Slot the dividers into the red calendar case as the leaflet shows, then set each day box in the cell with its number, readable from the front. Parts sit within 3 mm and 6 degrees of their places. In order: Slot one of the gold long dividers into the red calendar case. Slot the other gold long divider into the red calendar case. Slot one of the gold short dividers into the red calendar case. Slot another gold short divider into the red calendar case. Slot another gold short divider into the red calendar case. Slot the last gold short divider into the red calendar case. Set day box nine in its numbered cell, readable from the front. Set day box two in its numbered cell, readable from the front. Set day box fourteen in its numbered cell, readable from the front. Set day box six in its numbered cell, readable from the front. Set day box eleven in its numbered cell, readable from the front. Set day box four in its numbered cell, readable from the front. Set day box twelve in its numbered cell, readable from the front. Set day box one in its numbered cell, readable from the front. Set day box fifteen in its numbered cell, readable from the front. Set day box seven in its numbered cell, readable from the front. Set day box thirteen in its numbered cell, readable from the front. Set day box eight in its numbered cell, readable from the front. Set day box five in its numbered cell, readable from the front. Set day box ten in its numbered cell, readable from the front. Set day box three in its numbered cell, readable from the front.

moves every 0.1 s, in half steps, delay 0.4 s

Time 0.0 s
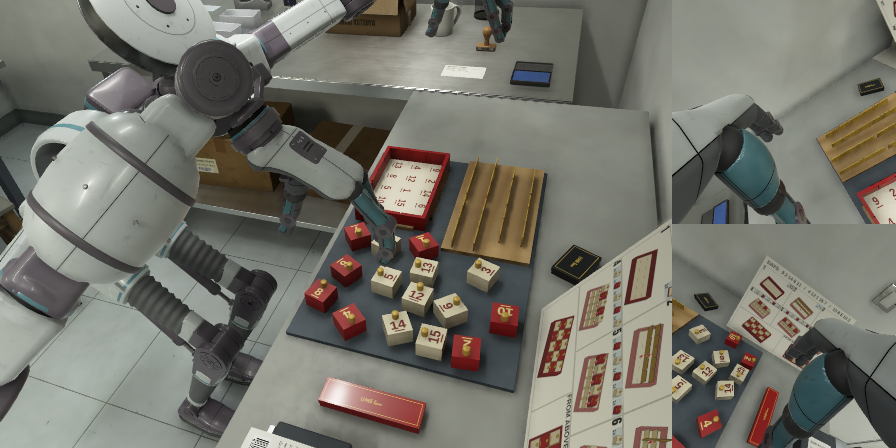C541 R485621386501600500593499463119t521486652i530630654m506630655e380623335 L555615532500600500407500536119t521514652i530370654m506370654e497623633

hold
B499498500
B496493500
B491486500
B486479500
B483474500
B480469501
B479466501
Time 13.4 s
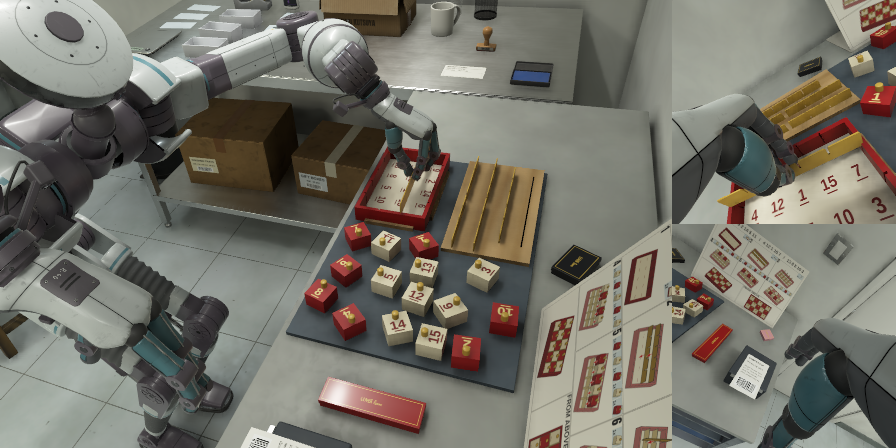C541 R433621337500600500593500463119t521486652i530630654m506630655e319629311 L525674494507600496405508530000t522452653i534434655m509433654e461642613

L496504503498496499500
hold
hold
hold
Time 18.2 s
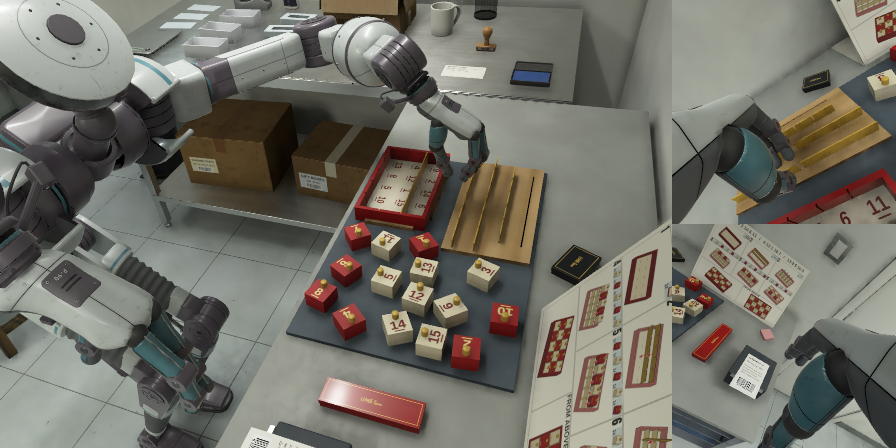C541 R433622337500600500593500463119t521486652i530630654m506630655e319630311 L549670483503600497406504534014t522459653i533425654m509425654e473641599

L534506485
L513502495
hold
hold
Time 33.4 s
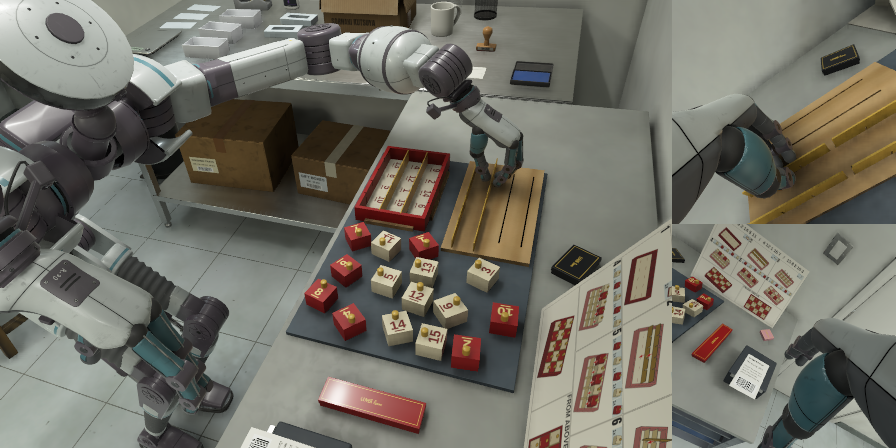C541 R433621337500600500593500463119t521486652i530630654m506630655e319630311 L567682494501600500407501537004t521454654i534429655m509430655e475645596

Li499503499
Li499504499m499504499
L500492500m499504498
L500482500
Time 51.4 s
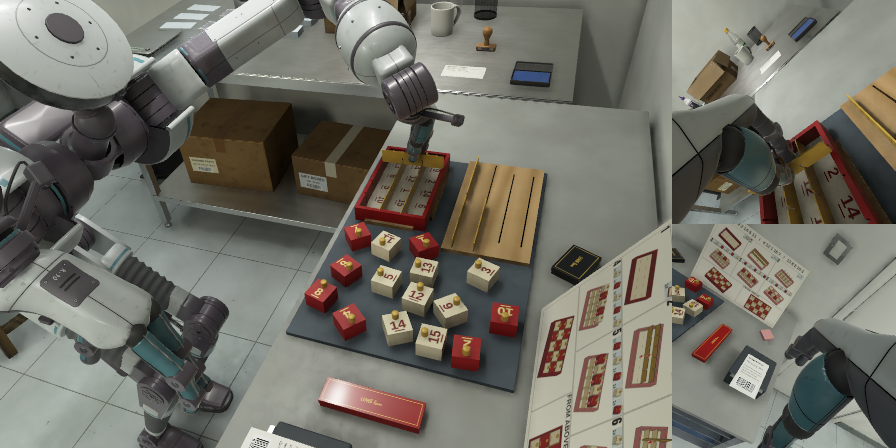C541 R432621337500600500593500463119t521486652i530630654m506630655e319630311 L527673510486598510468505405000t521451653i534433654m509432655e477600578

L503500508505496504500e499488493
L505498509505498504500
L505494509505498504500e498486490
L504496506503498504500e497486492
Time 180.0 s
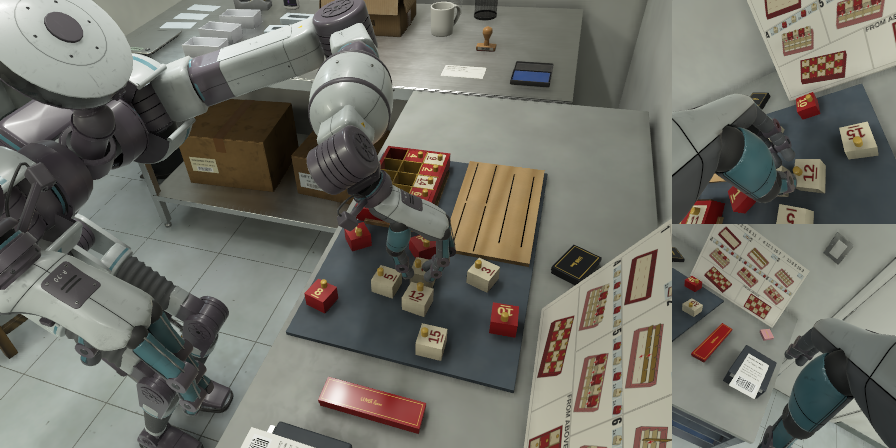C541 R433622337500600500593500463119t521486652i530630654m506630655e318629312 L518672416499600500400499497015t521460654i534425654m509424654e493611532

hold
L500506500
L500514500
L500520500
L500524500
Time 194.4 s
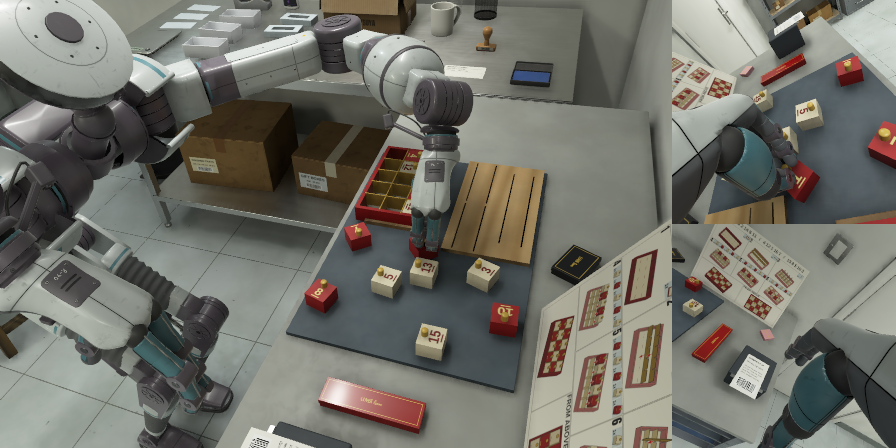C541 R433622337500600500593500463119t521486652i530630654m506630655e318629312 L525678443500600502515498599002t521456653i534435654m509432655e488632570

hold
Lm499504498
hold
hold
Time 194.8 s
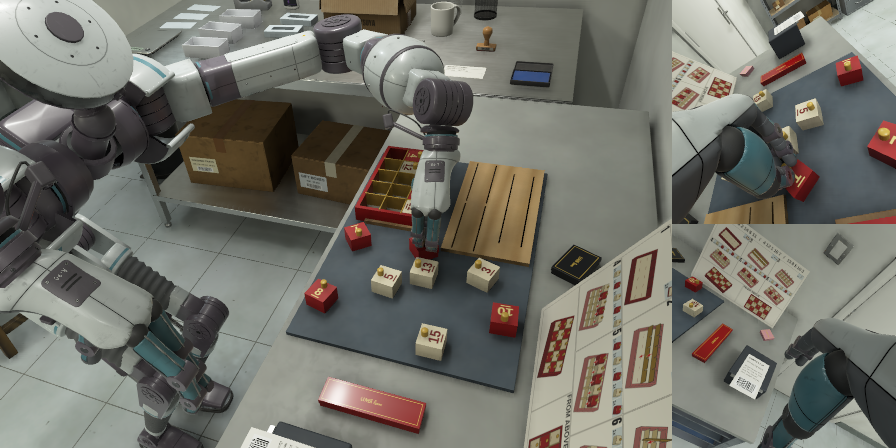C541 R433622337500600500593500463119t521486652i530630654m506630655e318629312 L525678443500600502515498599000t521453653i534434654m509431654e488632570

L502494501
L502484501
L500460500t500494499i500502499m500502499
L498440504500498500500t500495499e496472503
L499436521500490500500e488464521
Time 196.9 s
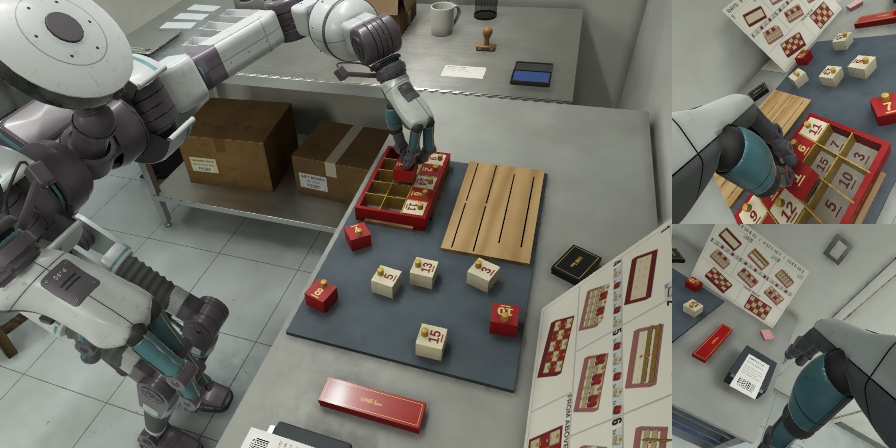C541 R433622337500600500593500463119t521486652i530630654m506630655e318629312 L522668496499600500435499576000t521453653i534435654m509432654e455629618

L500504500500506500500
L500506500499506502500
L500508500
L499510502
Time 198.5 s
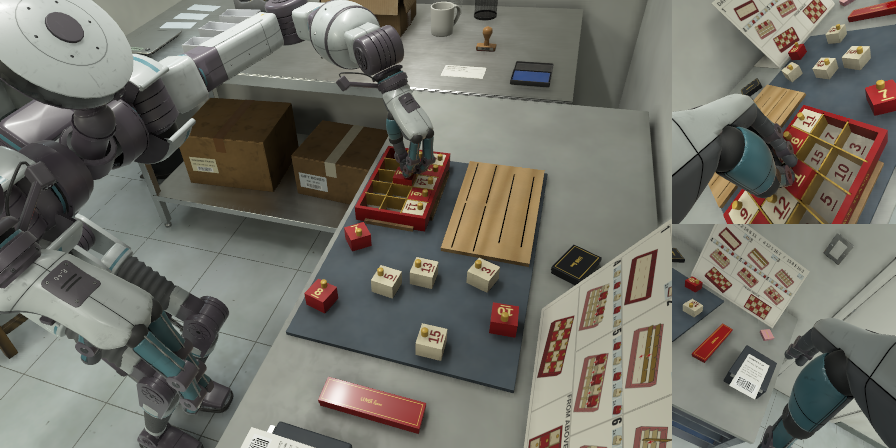C541 R433622337500600500593500463119t521486652i530630654m506630655e318629312 L522674496498600500437499578000t521453653i534435654m509432654e455631618

L500510500
L500508500
hold
hold
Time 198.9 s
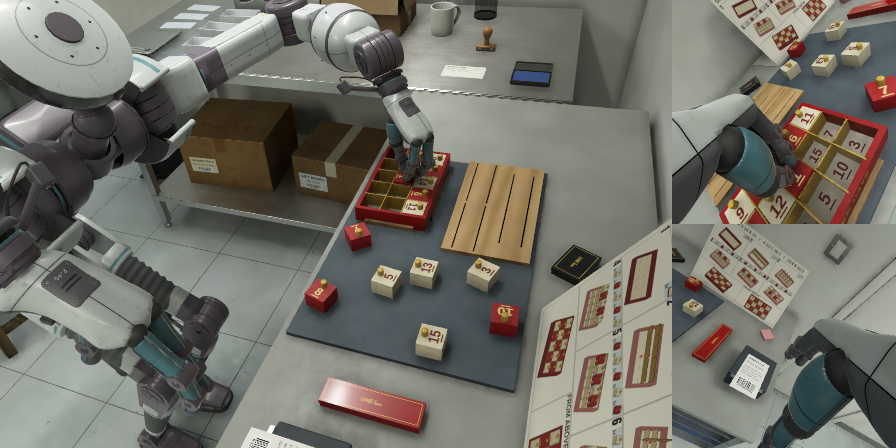C541 R433622337500600500593500463119t521486652i530630654m506630655e318629312 L522676496498600500437499578000t521453653i534435654m509432654e455632618

Lt499495499m500503499
Lt500498500i500501500m500501500
Lt500501500i500499500m500499500
hold
Li500499500m500499500
Lt500501500i500499500m500499500
Lt500504500i500496500m500496500
Lt500507500i500491500m500493500
Lt500508500i500489500m500493500
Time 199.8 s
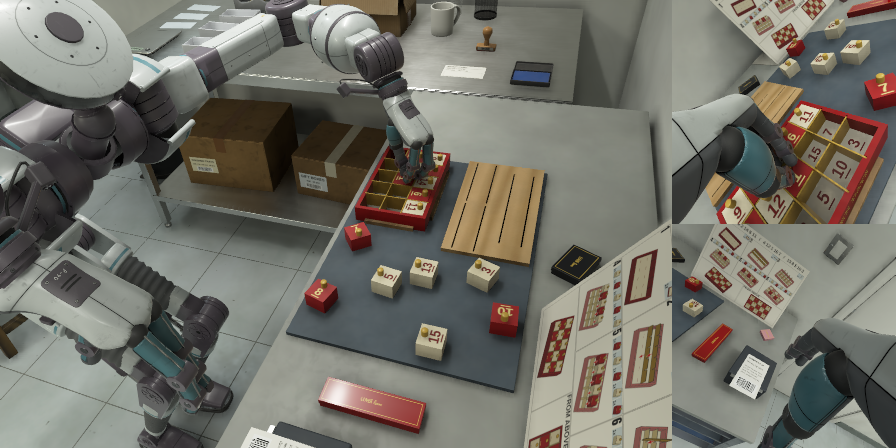C541 R433622337500600500593500463119t521486652i530630654m506630655e318629312 L522677496498600500437499578001t521454653i534434654m509431654e455632618

Lt500506500i500493500m500497500
Lt500502500i500498500
L500492500t500498500
L501484498t500496500
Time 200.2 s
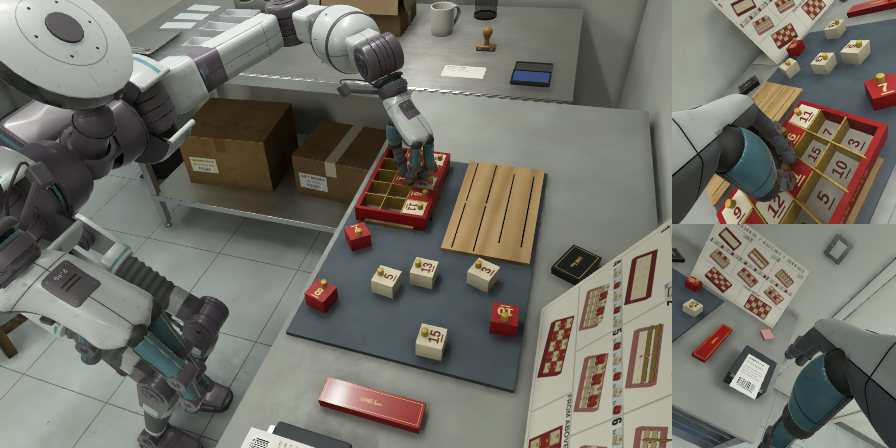C541 R433622337500600500593500463119t521486652i530630654m506630655e318629312 L522677496498600500437499578011t521459653i534428654m509426654e455632618

L500470491500504500500t501493499i500501500m500502500
L500462478500508500500t501492498i499503499m500503499e516482485
Re495494502 L498470453500514500500t500501500i500499500m500499500e531478468
L497486428500520500500i500500501m500499501e548484452
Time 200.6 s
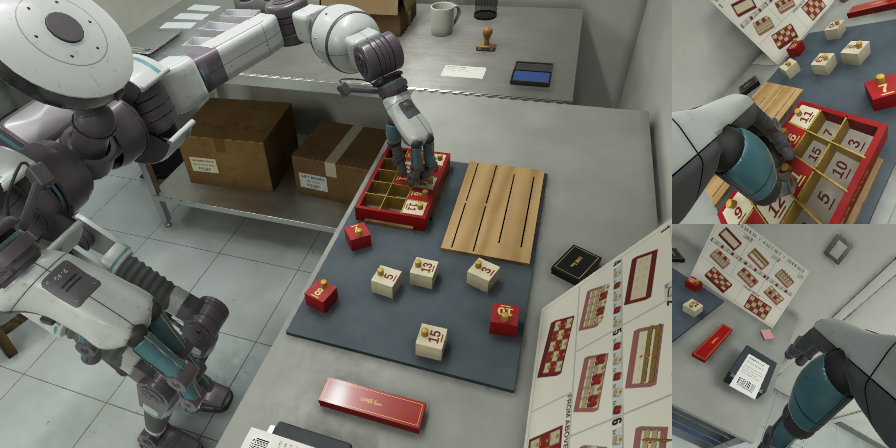C541 R433622337500600500593500463119t521486652i530630654m506630655e318629312 L522676496498600500437499578016t521460653i534424654m509424654e455632618

L497500405501528498500e561488434
L496500389501532498500i500501500e567484421
L497500383500534500500e569486413
L495500382500534500500e567490408
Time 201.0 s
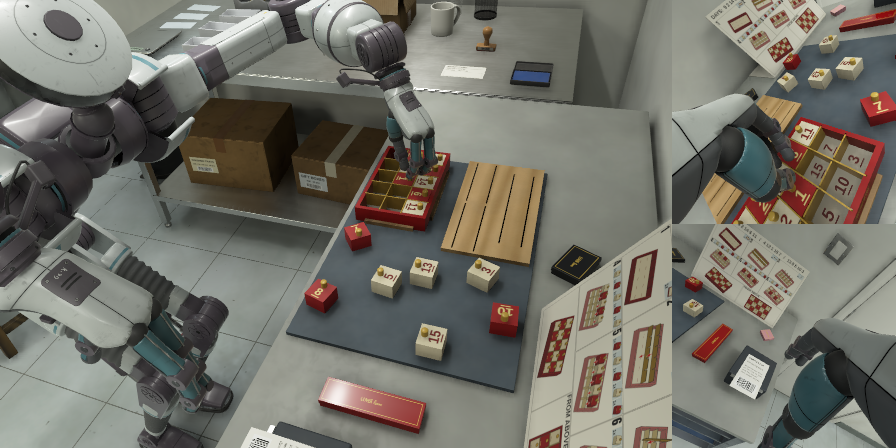C541 R432622338500600500593500463119t521486652i530630654m506630655e318628312 L522670489498600500444499583011t522456652i533425654m509425654e458629615

L495500382498534499500e562494403
L495500382498534499500e558496397
Re503504499 L495500382498534499500e554500393
L495502382498534499500e550502387
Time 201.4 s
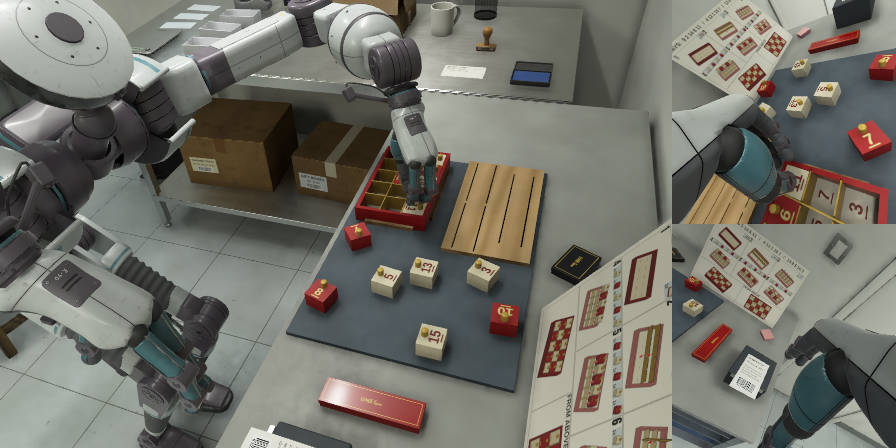C541 R433622337500600500593500463119t521486652i530630654m506630655e318628312 L521670466498600501464498593014t521459653i533425654m509424655e472626599

L497502383500534500500e545506384
L497496383498534499500e539510383
L494502384498534499500e533512376
L495500382498534499500e526510373
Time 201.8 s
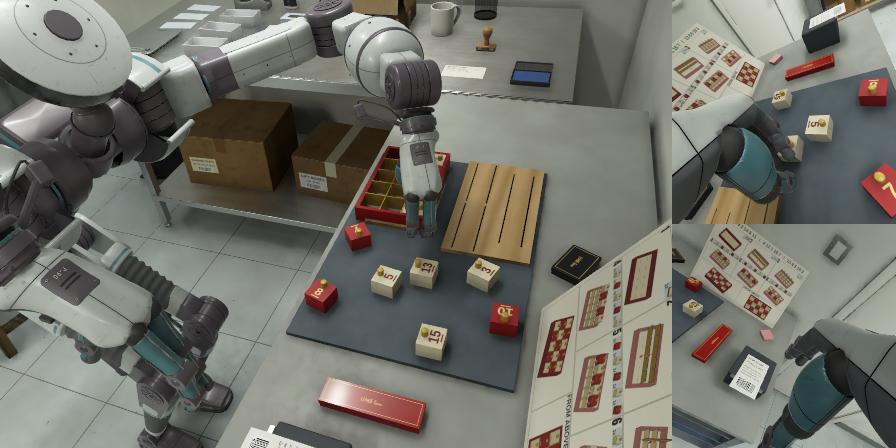C541 R433622337500600500593500463119t521486652i530630654m506630655e318628312 L520670441499600502489498599014t521459653i533425654m509424655e485625577

L494500384498534499500e520508367
L494510388501532498500
L497508405499528497500
L497514428499524497500
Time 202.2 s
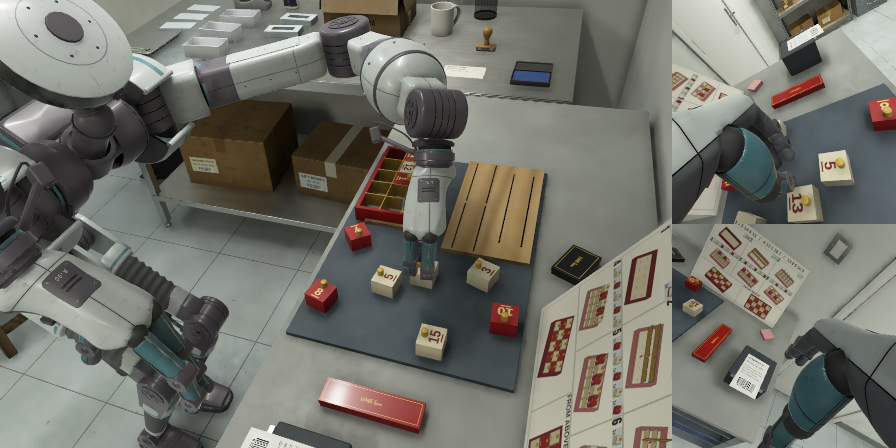C541 R433622337500600500593500463119t521486652i530630654m506630655e318629312 L519670417499600501514499599014t521459653i533425654m509424655e493627552

L498512457498514499500
L500504478
L501500494
hold
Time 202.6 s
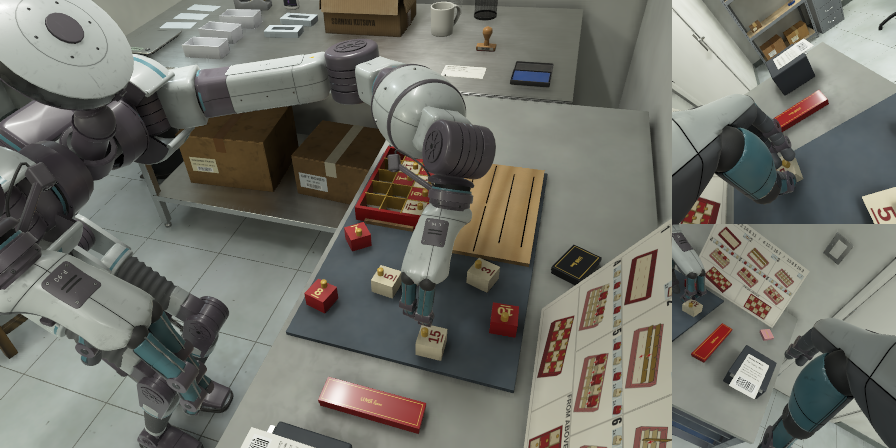C541 R433622337500600500593500463119t521486652i530630654m506630655e318629312 L518671395500600502536498593014t521459653i533425654m509424655e496629525

hold
L500500500
hold
L500506500
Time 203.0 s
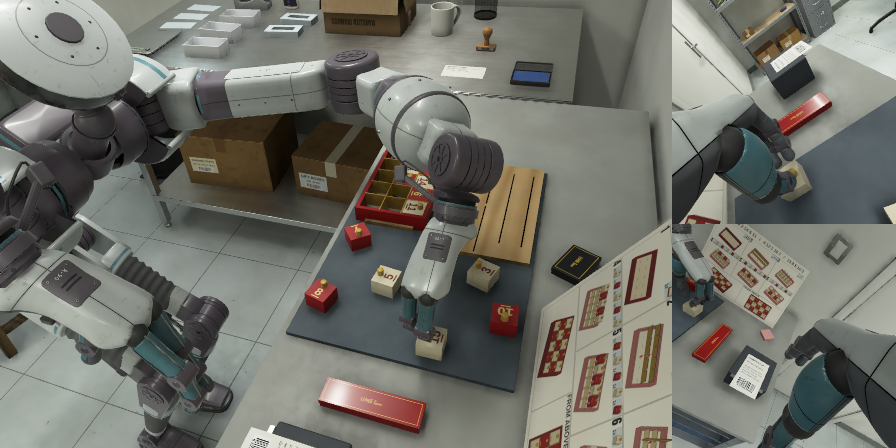C541 R433622337500600500593500463119t521486652i530630654m506630655e318629312 L518672390500600501540499592014t521459653i533425654m509424655e495631517

L500514500e501496498
L500522500e501502498
L500522500
L500520500500500500500
L502514501
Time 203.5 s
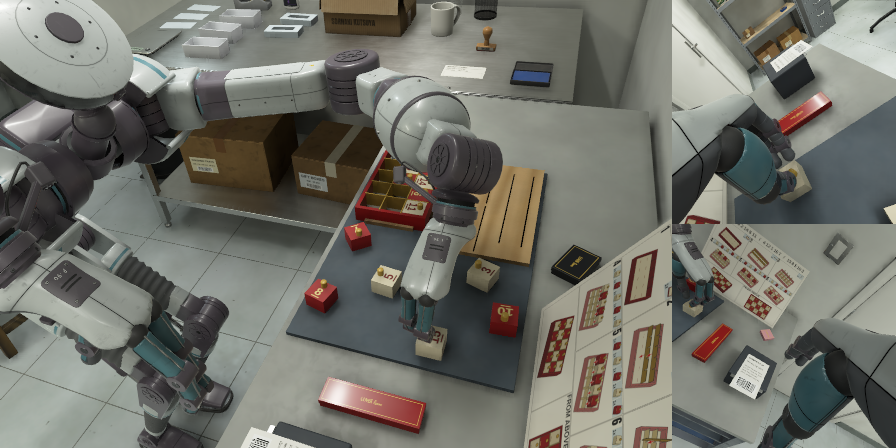C541 R433622337500600500593500463119t521486652i530630654m506630655e318629312 L517673390500600501540499592014t521459653i533425654m509424655e495632517

hold
L500502500
Lt500499500i500501500m500502499
Lt500496500i500504500m500505499
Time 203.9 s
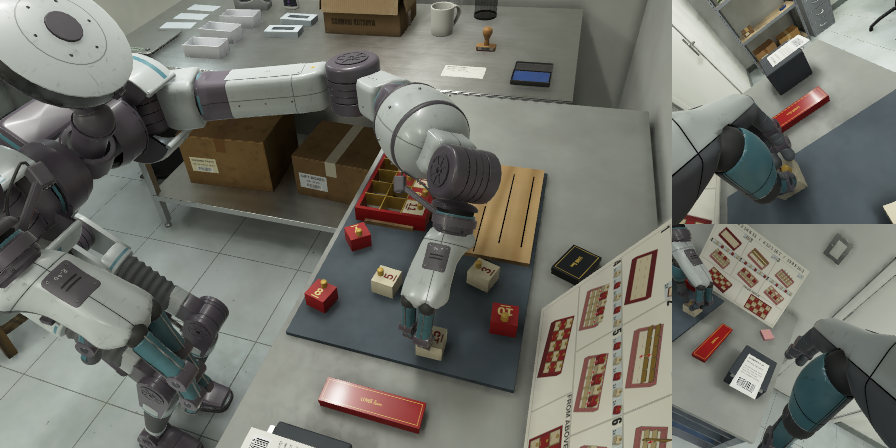C541 R433622337500600500593500463119t521486652i530630654m506630655e318629312 L517678390500600501540499592014t521459653i533425654m509424655e495633517

Li500504500m500505500
Lt500496500i500505500m500504500
Lt500497500i500505500m500504500
Lt500496500i500505500m500505500
Lt500501500i500505500m501500500
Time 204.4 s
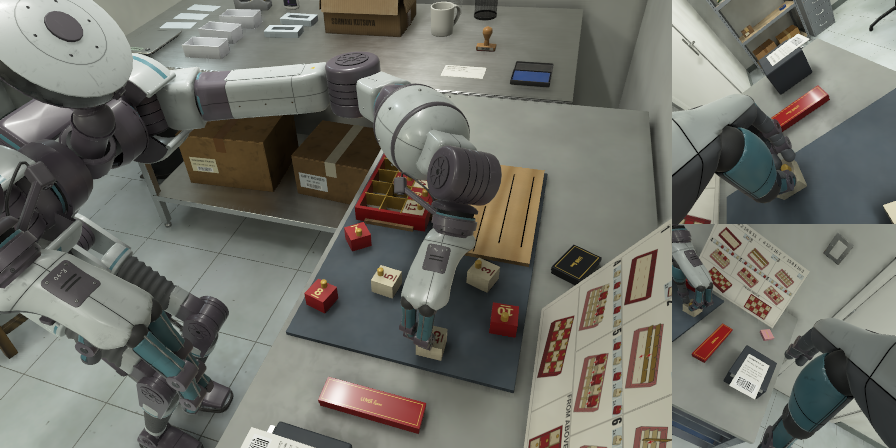C541 R433622337500600500593500463119t521486652i530630654m506630655e318629312 L517678390500600501540499592009t522457653i533427655m509428654e495633517

Lt500497499i500500499m500500499
Lt500493498i499500499m500502498
Lt500491497i499500499m499504498
Li500502500
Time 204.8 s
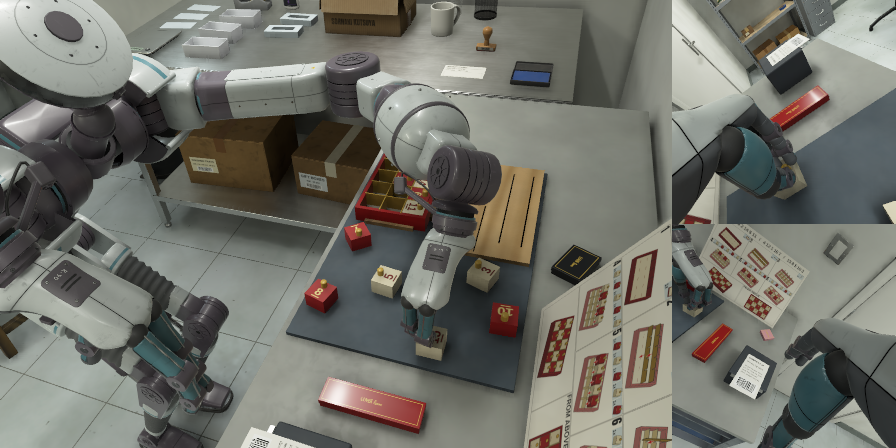C541 R433622337500600500593500463119t521486652i530630654m506630655e318629312 L518678390500600501540499592002t522455653i534433655m509432655e495633517

Li500503499
hold
hold
L500494500
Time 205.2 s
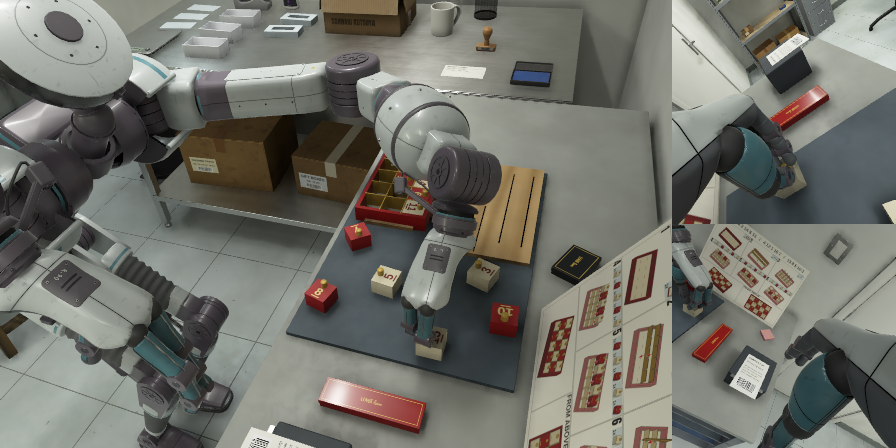C541 R433622337500600500593500463119t521486652i530630654m506630655e318629312 L518678391500600502540499592001t522453653i533432654m509431654e495633517

L500482500
L500458500
L501438503500496500500e497466505
L499438515500486500500e499460526
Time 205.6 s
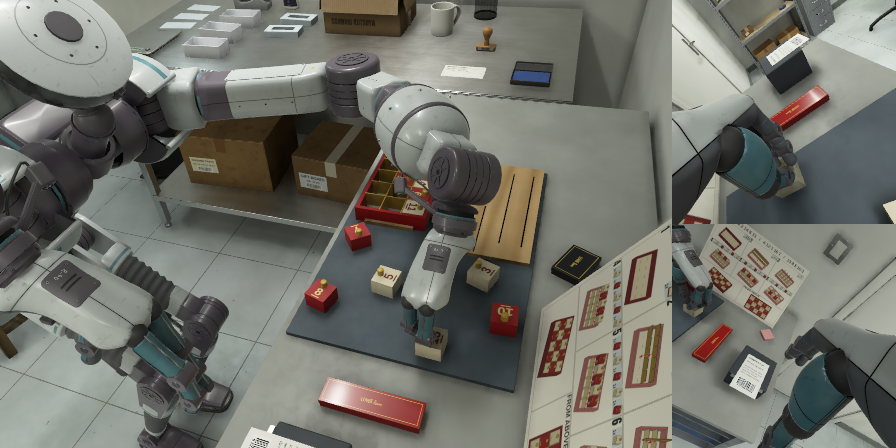C541 R433622337500600500593500463119t521486652i530630654m506630655e318629312 L518678390500600501540499592000t522453652i534433654m508432654e495633517

L500452529500472500500e499458548
L502470547500454500500
L499488562500442500500
L498500572498434499500
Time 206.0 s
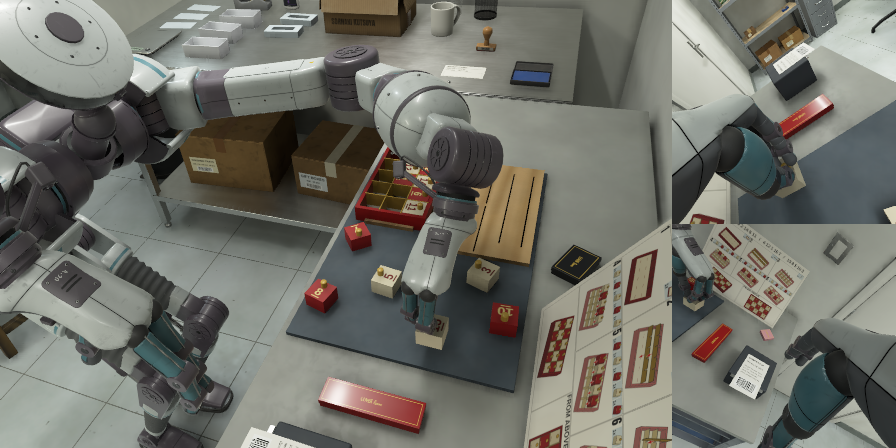C541 R433622337500600500593500463119t521486652i530630654m506630655e318629312 L518669391500600501538499593000t522452652i534433654m508432654e495630517

L500500573497430501500e481450604
L500500573497428501500e475442594
L498498572497428501500
L497500574500430500500
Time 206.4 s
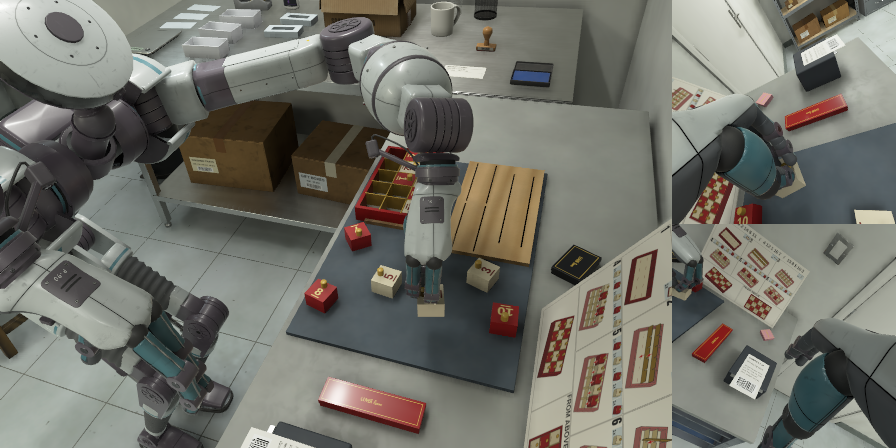C541 R433622337500600500593500463119t521486652i530630654m506630655e318629312 L518664401500600502504498600000t522452652i534433654m508432654e495621532

L500500573500430500500
L500500573500428500500e477464542
L500500573500428500500e479466534
L501498572500428500500e482470523
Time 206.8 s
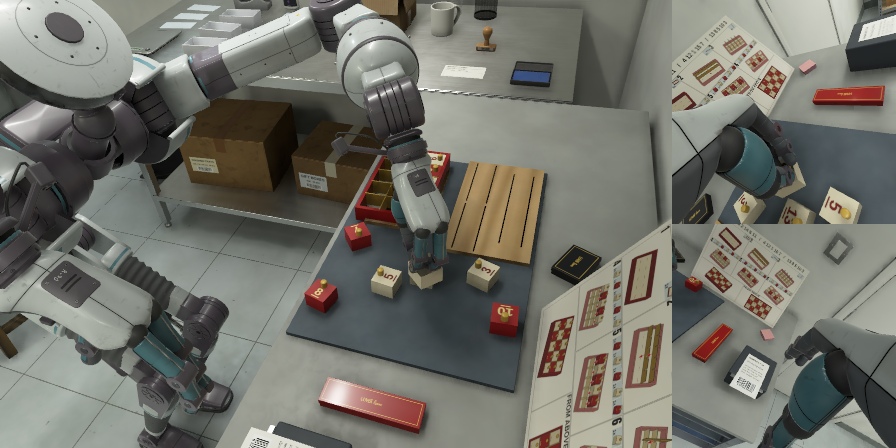C541 R433622337500600500593500463119t521486652i530630654m506630655e318629312 L518663419500600499448500585000t522452652i534433654m508432654e489609556

L501500572502428501500
L501500572502428501500e498504508
L500502573502428501500e502510505
L502502574502428501500e501502498
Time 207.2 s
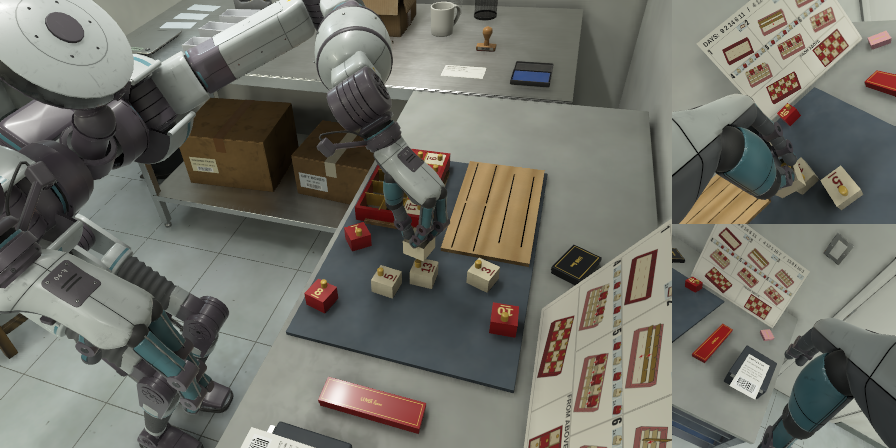C541 R433622337500600500593500463119t521486652i530630654m506630655e318629312 L518663432500600498416501554000t522452652i534433654m508432654e485604563

L501498572503428499500e497484492
L499500571504428500500e499484488
L499500571504428502500e500488491
L501500572504428502500e497480488
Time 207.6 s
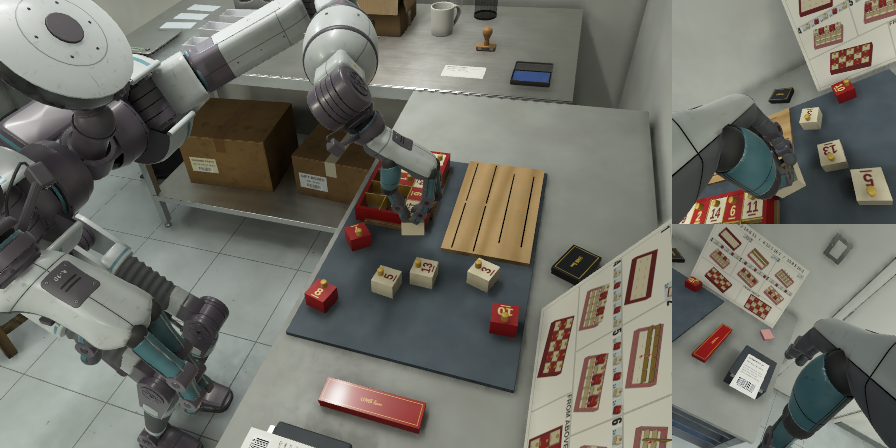C541 R433622337500600500593500463119t521486652i530630654m506630655e318629312 L518663448501600496400501504000t522452652i534433654m508432654e484603567

L500500573504426502500e495478491
L501500572504428502500e498488495
L500504569503430504500
L500512560503438504500
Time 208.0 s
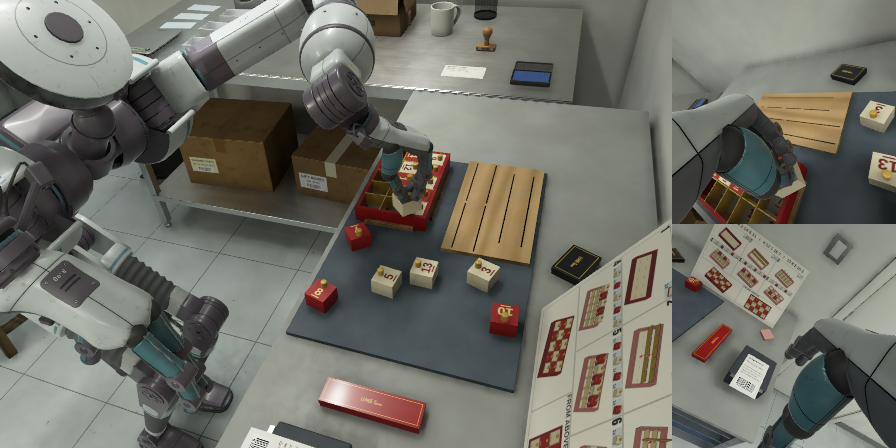C541 R433622337500600500593500463119t521486652i530630654m506630655e318629312 L518663463503600495411501454000t522452652i534433654m508432654e483601567

L501520549504450502500e503510504
L500522531504468502500e500496496
L499516515502484501500e498490495
L498508504501494503500e499494497
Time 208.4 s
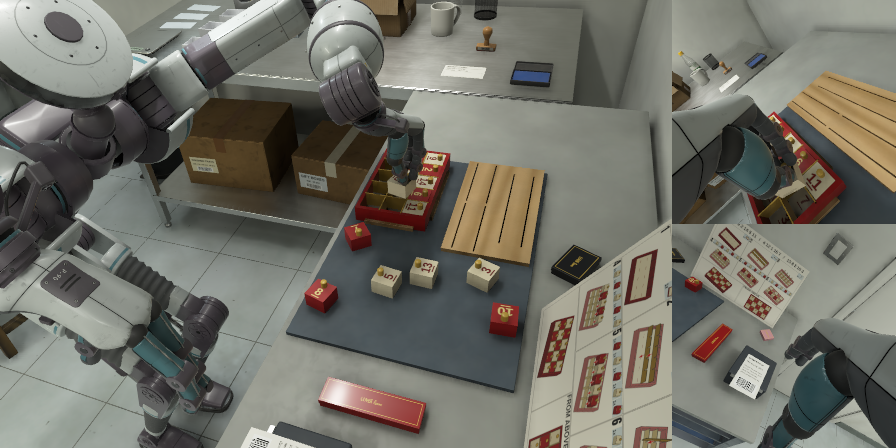C541 R433622337500600500593500463119t521486652i530630654m506630655e318629312 L518663478505600497445500416000t522452652i534433654m508432654e482600568

hold
hold
hold
hold
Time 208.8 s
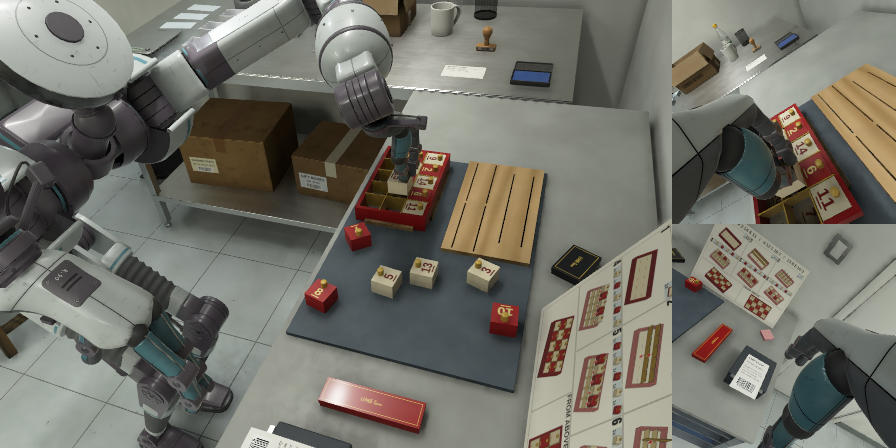C541 R433622337500600500593500463119t521486652i530630654m506630655e318629312 L519667484505600498463500407000t522452652i534433654m508432654e482600569

L500502500502498501500
L500506500504498502500
L500508500
L500510500
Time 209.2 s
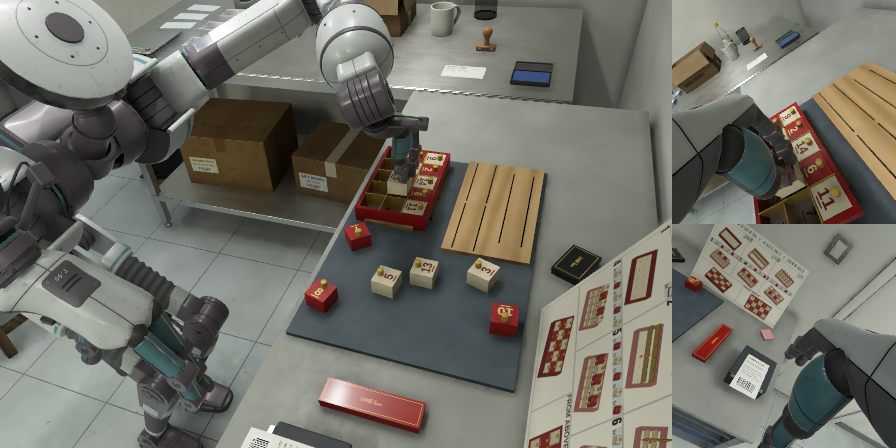C541 R433622337500600500593500463119t521486652i530630654m506630655e318629312 L519668484504600498463500407000t522452652i534433654m508432654e482600569

L500510500
L500512500
L500510500
L500510500
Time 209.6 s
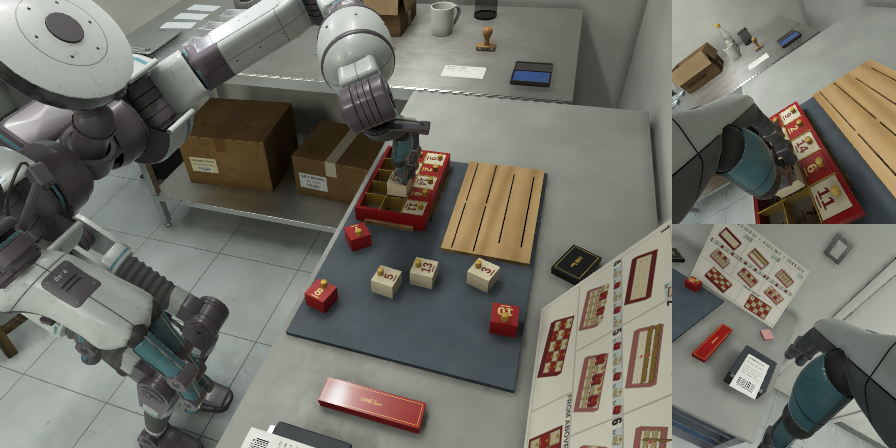C541 R433622337500600500593500463119t521486652i530630654m506630655e318629312 L518669484504600500464501407000t522452652i534433654m508432654e482600567

L500510500
L500512500
L500510500
L500510500
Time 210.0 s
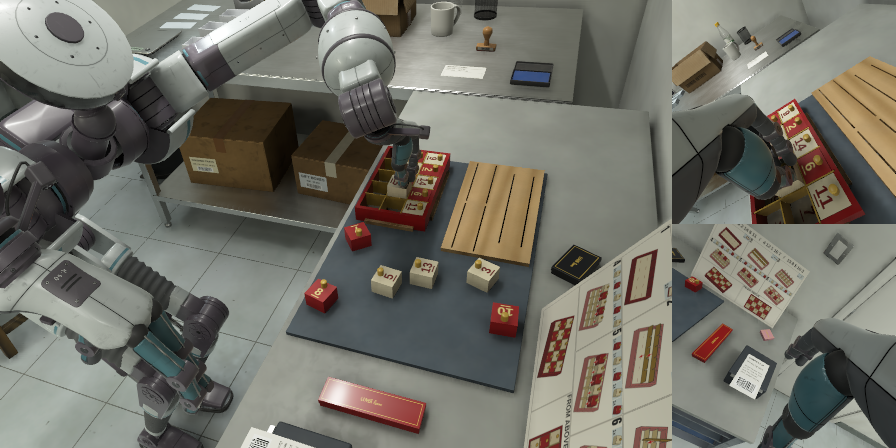C541 R433622337500600500593500463119t521486652i530630654m506630655e318629312 L518671484504600500464501407000t522452652i534433654m508432654e483601567

L500510500
L500510500
L500510500
L500512500
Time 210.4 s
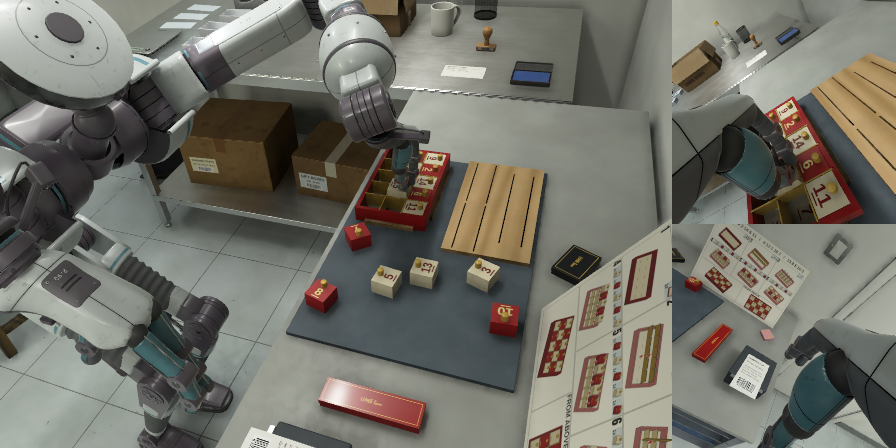C541 R433622337500600500593500463119t521486652i530630654m506630655e318629312 L518673484504600500464501407000t522452652i534433654m508432654e483603567

L500512500
L500510500
hold
hold
